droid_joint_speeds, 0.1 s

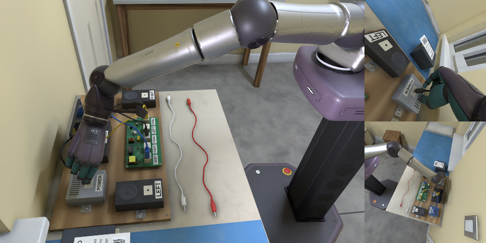R joints -24 80 -34 44 -90 -58 50, 749 262 84, 39 8 -92, -8 100 5, 8, tips 15 30 125, 15 64 126, 7 43 73, -10 39 65, -22 39 59. Torso joints 710. Base. Camera 545 690 656, -5 -74 -68, -100 4 3

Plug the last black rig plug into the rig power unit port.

[0.00, 0.00, 0.00, 0.00, 0.00, 0.00, 0.00, 0.96, -0.001, 0.030, 0.000, 0.006, -0.029, 0.000, 0.000, 0.000, 0.000, 0.000, 0.000, 0.000, 0.000, 0.000, 0.000, 0.000, 0.000, 0.000, 0.00]
